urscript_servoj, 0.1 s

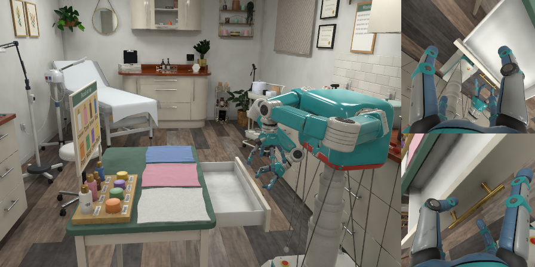R joints 91 2 -117 111 32 -95 -33, 368 -4 771, 79 1 -61, -61 1 -79, 51, tips 0 -32 123, 94 0 110, 0 32 123, -94 0 110. L joints 81 61 -64 111 -84 94 68, 429 216 965, 0 -1 -100, 100 0 0, 126, tips 0 73 123, 73 0 123, 0 -73 123, -73 0 123. Torso joints 399. Base. Camera 838 1331 1426, -12 -95 -29, -99 12 2
servoj([1.5936, 0.0377, -2.0450, 1.9445, 0.5511, -1.6587, -0.5735]) # right
rq_move(153) # right
set_thumb([0.000, -0.032, 0.123]) # right
set_index([0.094, 0.000, 0.110]) # right
set_middle([0.000, 0.032, 0.123]) # right
set_ring([-0.094, 0.000, 0.110]) # right
servoj([1.4125, 1.0619, -1.1146, 1.9453, -1.4675, 1.6356, 1.1892]) # left
rq_move(0) # left
set_thumb([0.000, 0.073, 0.123]) # left
set_index([0.073, 0.000, 0.123]) # left
set_middle([0.000, -0.073, 0.123]) # left
set_ring([-0.073, 0.000, 0.123]) # left
set_torso([0.399])
set_base([0.000, 0.000, 0.0000])

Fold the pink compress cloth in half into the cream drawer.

servoj([1.6748, 0.1728, -1.9161, 2.0607, 0.6976, -1.5727, -0.6736]) # right
set_thumb([0.000, -0.033, 0.124]) # right
set_index([0.097, 0.000, 0.107]) # right
set_ring([-0.097, 0.000, 0.108]) # right
